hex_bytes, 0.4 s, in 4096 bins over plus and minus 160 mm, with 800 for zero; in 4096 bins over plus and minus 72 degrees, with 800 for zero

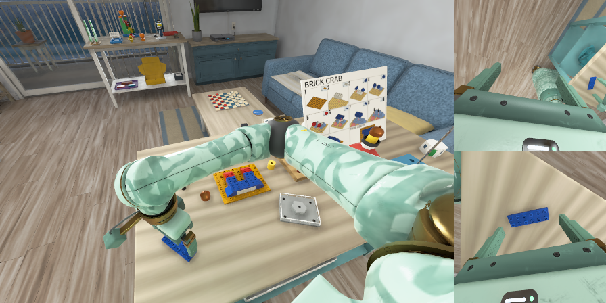R -129 444 192, 0 100 1, -84 0 54, 109. L -553 216 56, 0 100 0, 83 0 56, 110. Base. Camera 1279, 0 67 74, 100 0 0

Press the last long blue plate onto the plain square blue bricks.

8017FD822800800800032800800800800800800000800800800
